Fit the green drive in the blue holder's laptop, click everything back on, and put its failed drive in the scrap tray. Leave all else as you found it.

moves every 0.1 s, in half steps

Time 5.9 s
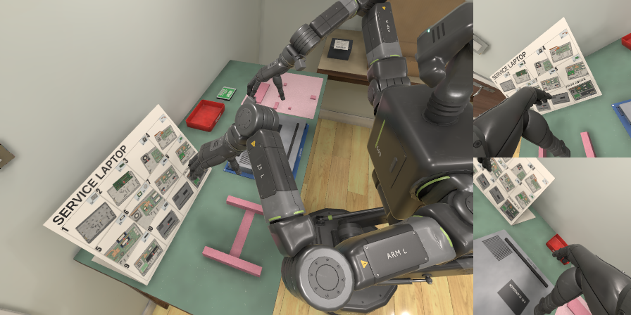C549 R523624434500600500400500509096t515488623i521606624m504606625r487607622l472604602e610559478 L482626351500600500600500491096t515512623i521394624m504394625r487393622l472396602e529605278

R502498499 L502498499
Lm500502500
Li498500500m500519499r500511501l500502501
Li496500500m500544485r500542494l502524507
R502496496 Li495500500m501554462r502563467l506554496
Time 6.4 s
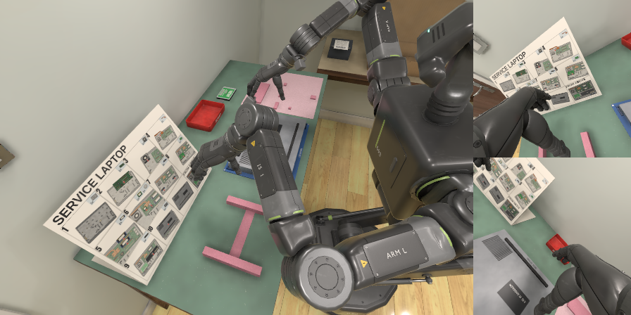C549 R523624434500600500400500509096t515488623i521606624m504606625r487607622l472604602e610559478 L482626351500600500600500491085t515512623i518395624m504430616r487425619l473413608e529605278

Lm502539457r503549448l507560468
Li498500500m502516471r502521458l504536455
Ll501510466
Lm500501494l500500487
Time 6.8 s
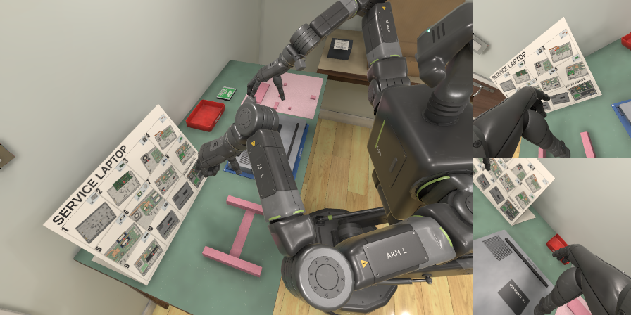C549 R523624433500600500400500509096t515488623i521606624m504606625r487607622l472604602e610559478 L482626351500600500600500491072t515512623i515395624m506456579r490461570l478462564e529605278

Lm500500495r500500498
Rm500498500 L502498496r500500498l501500498
Ri498500500m500481499r500489501l500498501 Lr500500498
Ri496500500m500456485r500458494l502476507 Lr500500498
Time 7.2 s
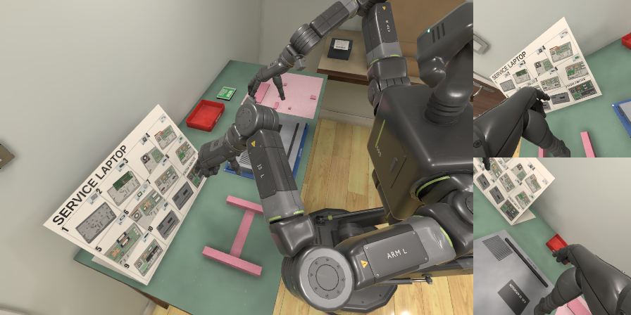C549 R523624433500600500400500509096t515488623i520606624m504592625r487598623l472602604e610559478 L482626351500600500600500491072t515512623i515394624m506456574r490461568l479462561e529605278

Ri495500500m502446462r502437467l506446496 Ll500499499
Rm502461457r503451448l507440468 Lr500499499
Ri498500500m502484471l505464455 Lr500499499l500499499
Rl501490466
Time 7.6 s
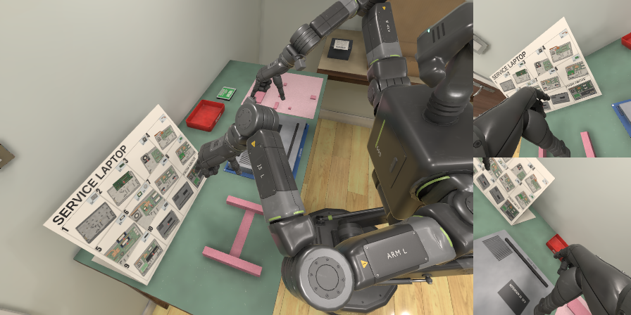C549 R523624433500600500400500509071t515488623i516605624m506544580r490539572l479538569e610559478 L482626351500600500600500491072t515512623i515394624m506456574r490460567l479461560e529605278

Rm500499494l500501485
Rm500500495r500501495
Rl500501497 B496497503
B485490509
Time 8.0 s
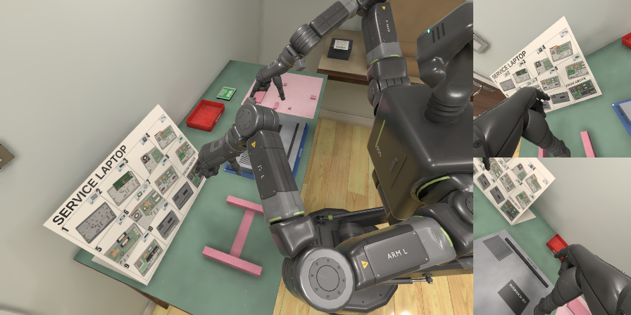C549 R523624433500600500400500508072t515488623i515606624m506544574r490540566l478539560e610559479 L482626350501600500600499492072t515512623i515394624m506456574r490460567l479461560e530605278

B472481517
B462474524
B456470528
B457471527
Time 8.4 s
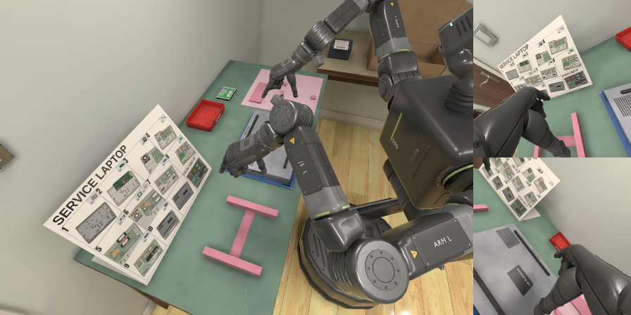C549 R537623436499600500400499501072t515488623i515606624m506544574r490540566l478539559e618559486 L502625350500600500600500499072t515512623i515394624m506456574r490460567l479461560e551604280

B463474523
B475482516
B488492508
hold
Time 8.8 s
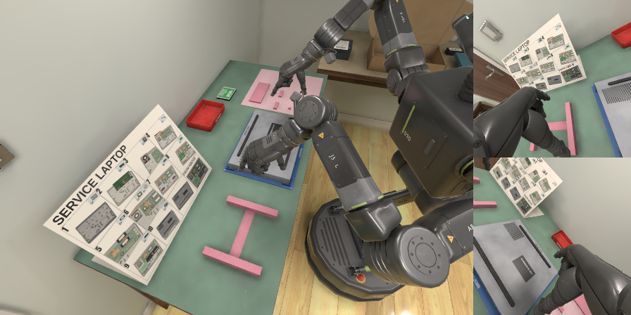C549 R543624438499600499400499497072t515488623i515606624m506544574r490540566l478539559e623559492 L512625352500600500600500503072t515512623i515394624m506456574r490460567l479461560e567605284

hold
hold
hold
hold
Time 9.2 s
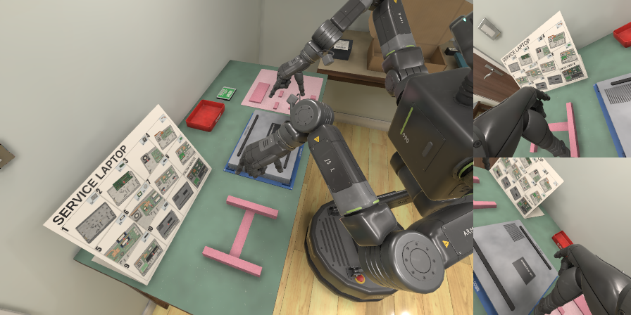C549 R542624438500600500400500497072t515488623i515606624m506544574r490540566l478539559e623559492 L511626351500600500600500503072t515512623i515394624m506456574r490460567l479461560e567605283

hold
L501498497
hold
R501498497
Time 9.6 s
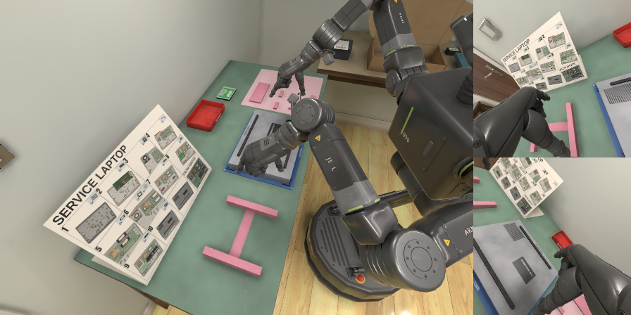C549 R542624438500600500400500497072t515488623i515606624m506544574r490540566l478539559e623559492 L511626351500600500600500503072t515512623i515394624m506456574r490460567l479461560e567605284

hold
R503506501498500504500t500504501i500496501 L506500503500502500500t500496501i500504501
R504524502490498510500t500510502i500491502 L515510514501506502500t500490502i500509502
R504542502482496517500t500511501i500488501 L524520525501508502500t500489501i500512501
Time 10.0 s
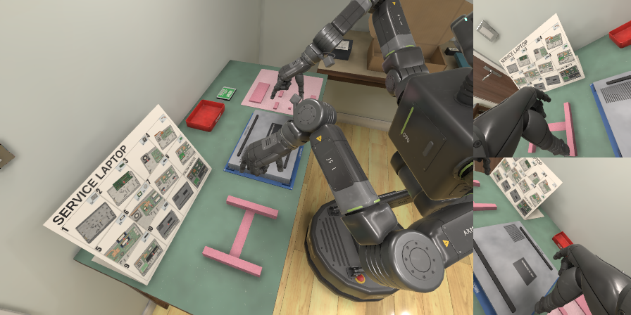C549 R542628438495600495400495496061t515495625i515598625m506544574r490540566l478539559e624562495 L513627353500600500600500500061t515505625i515402625m506456574r490460567l479461560e567605284

R505550504479496519500t500511500i500487496 L527524531501510502500t500489500i500513496
R505548504480496521500t500510495i500489492 L527522531499510503500t500490495i500511491
R502546503480498521500t500510489i500489485 L528520528501510502500t500490489i500511485
R499542503480498521500t501512483i501489486 L527520526500510500500t501488483i501511486
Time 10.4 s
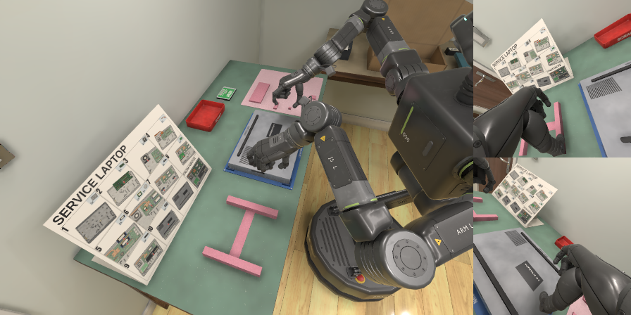C549 R542638438481596479402480496037t516510617i516580613m506544574r490540566l478539559e628584506 L518633360499600500600501493037t516490617i516420613m506456574r490460567l479461560e566609285

R494536501482498517500t501510486i501490491e525606527 L523520524500510500500t500490487i501511492
R492532502486498515500t500511492i501490497e519554510 L523518524501510502500t500489492i501510497
R488528503488500511500t500510498i500495500 L524520525501510502500t501490498i501505500
R484526505492504509500t501510500i501495500 L527522526501510502500t502490499i501505500
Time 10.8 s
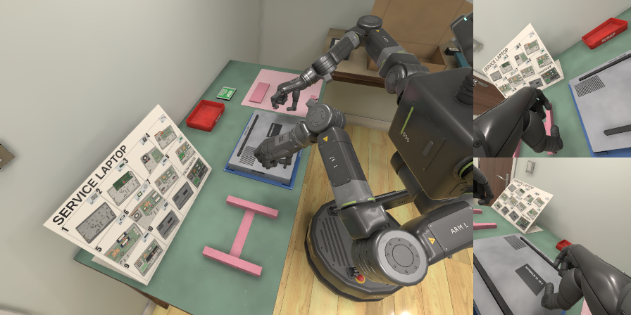C549 R539645439472591469405469498018t516523606i517570608m506544574r490540566l478539559e632600509 L523637365498600500599502486018t517477607i517430608m506456574r490460567l479461560e566612287

R479526508498512501500t500504500i500498499e483596498 L526522529501510502500t500497500i500502500
R475520508507518492500t500494500i500499500e463658489 L525520527501510502500t499506500
R472516504512520484500t500498500i500497500e440660472 L526522529500510500500t500502500i500502500
R470510504515518482500t500502500e424614461 L526522529500510500500t500498500
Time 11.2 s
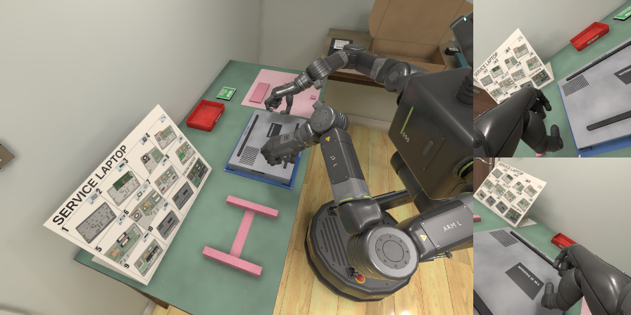C549 R533649441474594476403475508017t517523607i517567608m506544574r490540566l478539559e625625507 L528642372497600501598503478017t517477607i517433608m506456574r490460567l479461560e565615289

R464506505515520482500 L527520526501510502500i500502500
R462504506513520483500t500503499i500498499 L527522526501510502500t500497499i500502499
R458502508514520485500t501511496i502489495m500500498r500500498l501500498 L528522528501510502500t501489496i502511495m500500498r500500498l500500498
R457502509514520485500t501502500i500500501m500500501r499500500l501500500 L526522529501510502500t501498500i500501500m500500501r500500499l501500500
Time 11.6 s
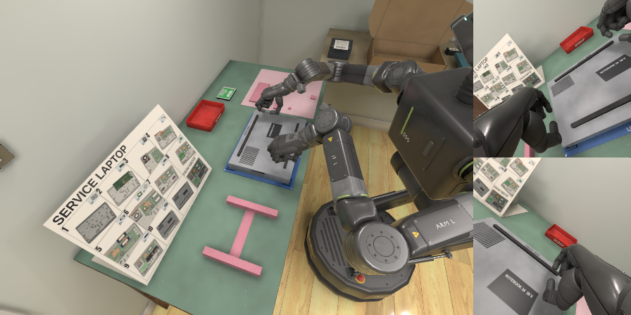C549 R524651443483598489403486520005t517532605i518560605m506543573r490540565l479539558e608638498 L533647378496600501596504471005t517469605i518440605m506457573r490460565l479461559e564618292

R458502508514520485500i499503502m500500501r500500501 L523522524501508502500i499497502m500500501
R460504507514520485500t500496502r500500501l500500501 L521524520500508500500r500500501l500500501
R465508507514518487500 L518522519501508502500e497508511
R468512505510516490500 L517522518501506502500
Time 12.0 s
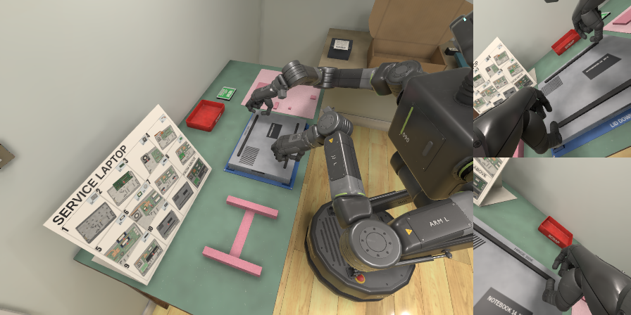C549 R516653445493600500406493532011t517529607i517565608m506543574r490540566l479539559e594640489 L537653383495600502594505466011t518472606i517435608m506457574r490460566l479461560e564621295

R481510504506510494500 L513514511500504500500
R494502501503504498500 L507504505500502500500
hold
hold
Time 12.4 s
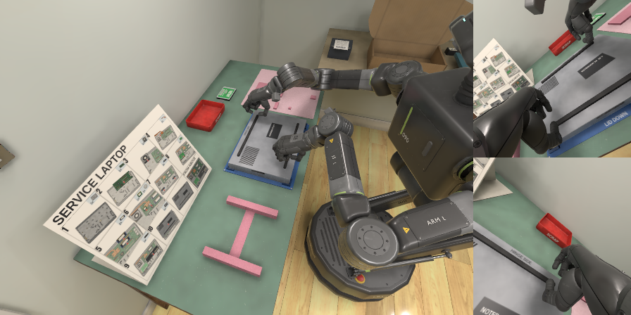C549 R514654446495600502407495535011t517528607i517565608m506543574r490540566l479539559e591640486 L538654384495600502593505465011t518472606i517435608m506457574r490460566l478461560e563621296

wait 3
R502496496 L502496496
hold
L502496496
R502496499
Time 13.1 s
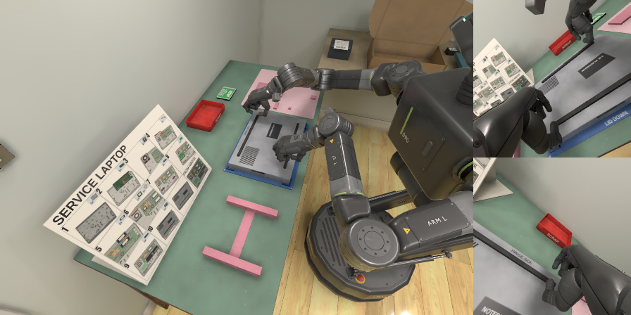C549 R514654445495600502406495535011t517528607i517565608m506543574r490540566l479539559e591640486 L538654384495600502593505465011t518472606i517435608m506457574r490460566l478461560e564621296

hold
R503506501 L503506501
R502530503 L500530504
R500546504 L501546506
R502538503 L501538502
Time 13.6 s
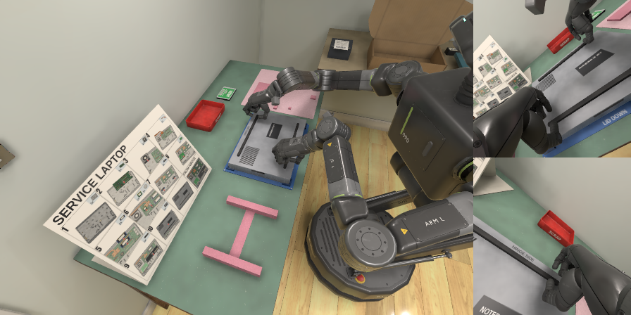C549 R514660446495600502406495535011t517528607i517565608m506543574r490540566l479539559e593642487 L538660385495600502593505465011t518472606i517435608m506457574r490460566l478461560e564625296

R503520501498500501500 L502522499
R503506498 L501508497
hold
hold
Rt500504500i501495500 Lt500496500i501505500
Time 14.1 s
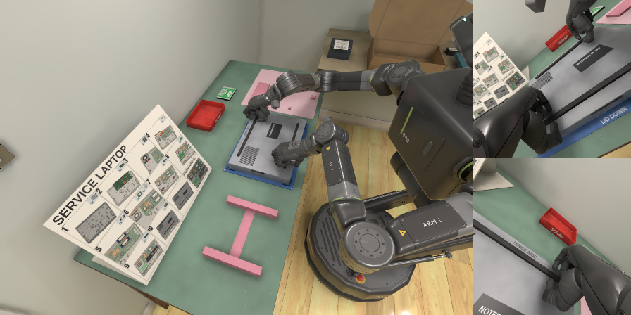C549 R514662446495600501406495535010t517529606i517565608m506543574r490540566l479539559e595643487 L538663385495600502593505465011t518472606i517435608m506457574r490460566l478461560e565627296

R501500497 Lt500495500
Ri501495500 Li501505500
Rt500503501i500495500 Li501505500
Ri500495500 Lt500498500i501505500
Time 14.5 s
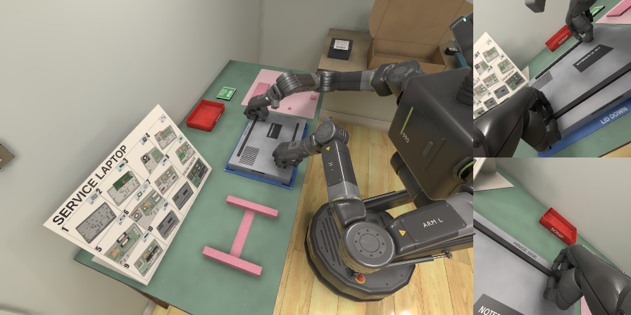C549 R514662446495600501407495535004t517533606i518560608m506543574r490540566l479539559e595643487 L538663385495600502593505465003t518467607i519441608m506457574r490460566l478461560e565627296

Rt500502500i500495500 Lt500503500i500505500
Rt501503500i501495500 Li500505500
Rt501500500i500499500 Lt500498499i500503498
Rt501507496i501493495m500500499r500500499l500500499 Lt501486494i502511492m500500498r500500498l500500498
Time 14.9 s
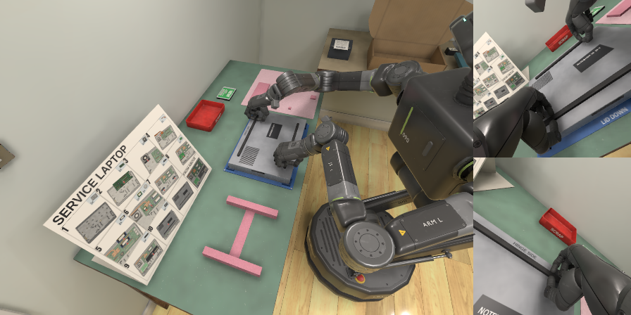C549 R514662446495600501407495535001t518534607i519556608m506543574r490540566l479539559e595643487 L538663385495600502593505465003t518469606i519445608m506457574r490460566l478461560e565627296

Rt502516490i503485489m500500497r500500497l500500497 Lt502478488i504518486m500500497r500500497l501500497
Rt503524484i505479483l501500497 L503498498t503476485i504521483m500500497r500500497
Rt503523485m500500497r500500497 Lm500500497r500500497l501499497
Rt503524484i505477483m500500497r500500497l501501498 Lt504475483i505523481m500500497r500500497
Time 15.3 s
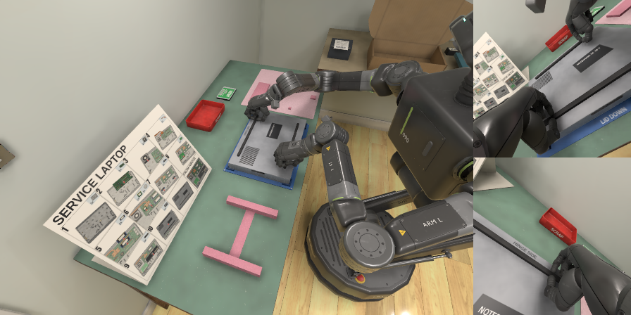C549 R514663446495600501407495535000t518535606i519556608m506543571r490540563l479539557e595643487 L538663385495600502593505465000t517465606i519445608m506456571r490460563l479460556e565627296

Rm500500497r500500497l501501498 Lm500500497r500500497l500500498
Ri505477482m500500497r500500497l500500498 Lm500500497r500500497l500500498
Rm500500497r500500497l500500498
Lm500500497r500499497l500499498
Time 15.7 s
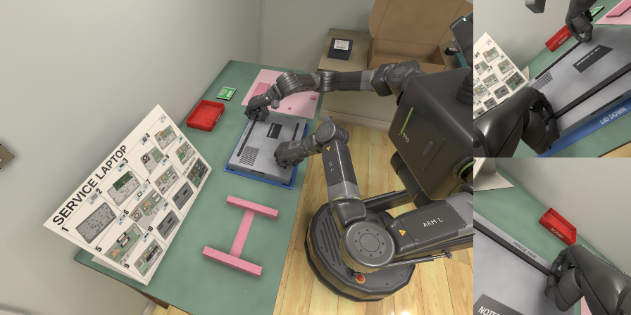C549 R514662446495600501407495535000t518535606i519556608m506544567r490540559l479540554e595643487 L538662385495600502593505465000t517465607i519445609m506456567r490460559l479460554e565627296

Rt503524483m500500497r500501498l500501498
Lm500500497l500499498
hold
R502496499m500501498r500501499l500501499 L501496497m500499498r500499499l500499499
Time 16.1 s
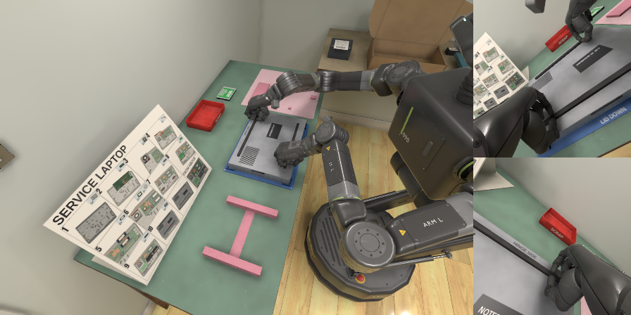C549 R514662446495600501407495535000t518535606i519556608m506544564r490541558l479541552e595643487 L538662385495600502593505465000t517465607i519445609m506456564r490459557l478459551e565627296

R501492497 L501494497
R501490497 L501490497
R501486497r499501499 L501488497i506524480r499498499
R502484499 L501484497
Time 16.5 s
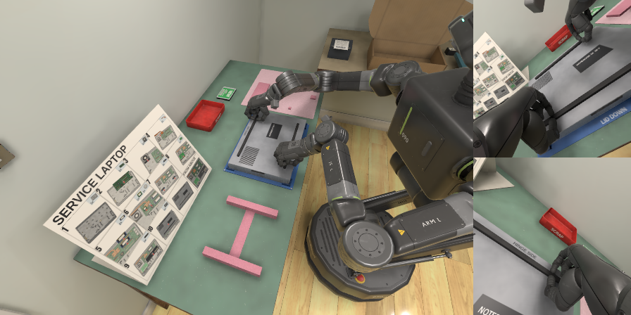C549 R514662446495600501406495535000t518535607i519555609m506545563r490542556l478542551e594643487 L538662385495600502593505465000t517465607i519445609m506455563r490457556l478458551e564626296

R502482499
L503492498
hold
hold
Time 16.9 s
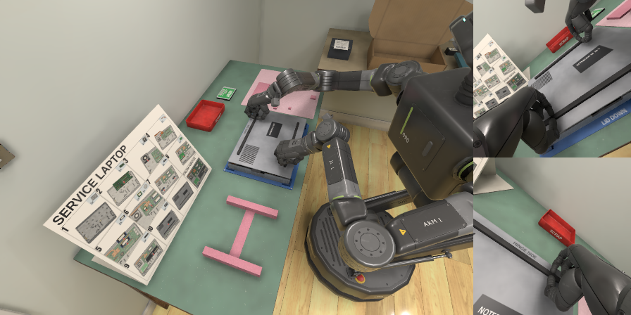C549 R514660446495600501406495535000t518535607i519555609m506545563r490542556l478542551e594643487 L538660385495600502593505465000t517465607i519445609m506455563r490457556l478458551e564625296

hold
R495480475 L495480475
R487466450 L487466450e509476456
R476470424 L475472422e520478431
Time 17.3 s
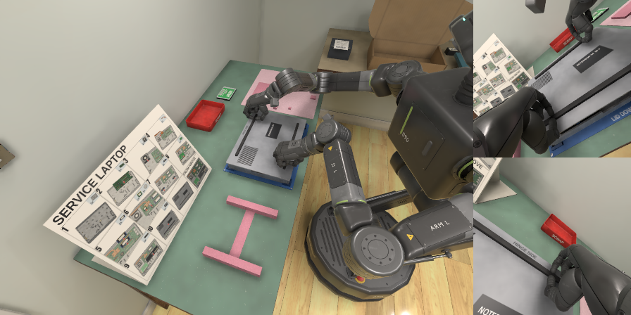C549 R512656440495600501407495535000t518535607i519555609m506545563r490542556l478542551e589643484 L536656379495600502593505465000t517465607i519445609m506455563r490457556l478458551e565623292

R471486406 L471488406e531490417
R467496399 L469496398e539498412
R468498401 L470496400e544496417
R468496401 L470498400e547494422
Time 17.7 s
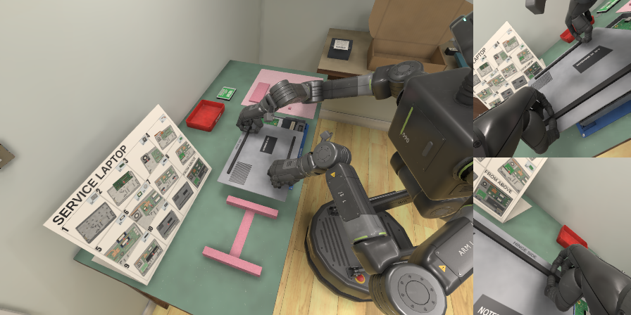C549 R505656419495600501406495535000t518535607i519555609m506545563r490542556l478542551e576643468 L529656358495600502593505465000t517465607i519445609m506455563r490457556l478458551e573622274

R471496401 L470498400e550494427
R470498400500500500500 L469498398e553494432
R468498401 L467496399e553492439
R469496402 L468496401e550492448
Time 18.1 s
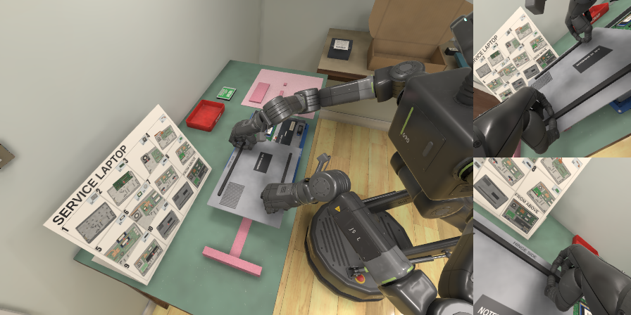C549 R498656397495600502406495535000t518535607i519555609m506545563r490542556l478542551e567641449 L522656336495600502593505465000t517465607i519445609m506455563r490457556l478458551e584620259

R469498402 L469498402e547492454
R469498402 L469496402e544492460
R470498404 L469496402e541492467
R469496402 L468496401e537492472
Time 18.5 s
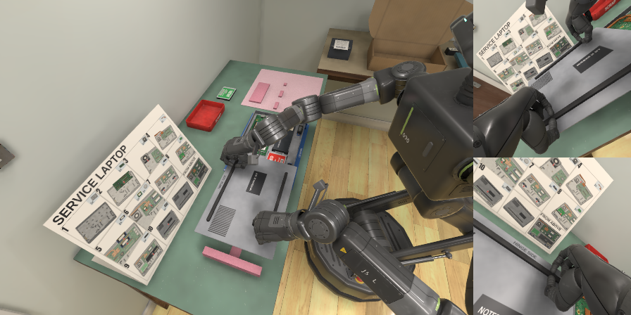C549 R491656376495600502406495535000t518535607i519555609m506545563r490542556l478542551e562636430 L515656315495600502593505465000t517465607i519445609m506455563r490457556l478458551e594618251

R470498404e487452406 L470498404e531494477
R470502404e491434408 L468500405e527496482
R470506413e498430413 L471506415
R481526444e502456439 L483526443
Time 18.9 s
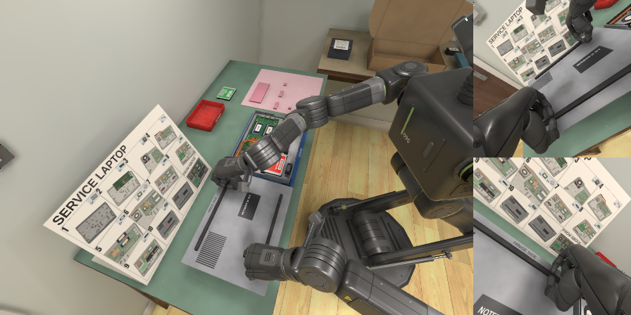C549 R485658356495600502406495535000t518535607i519555609m506545563r490542556l478542551e560624410 L508658295495600502593505465000t517465607i519445609m506455563r490457556l478458551e600617246

R494542478e501488474 L493542476
R500540500e500504496 L499538498
R500526504e501504497 L502524503498498501500
R502512503 L504510502
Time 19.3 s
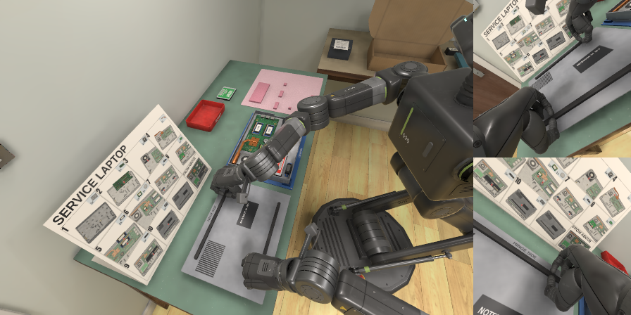C549 R484665355495600502407495535000t518535607i519555609m506545563r490542556l478542551e560623408 L508665294495600502594505465000t517465607i519445609m506455563r490457556l478458551e601620246

hold
hold
hold
R502500503t502519487i504482486r500501500 L501498502t504480487i504519486
R502498503t500507496i501493496e499492498 L501496502t501493496i501507496
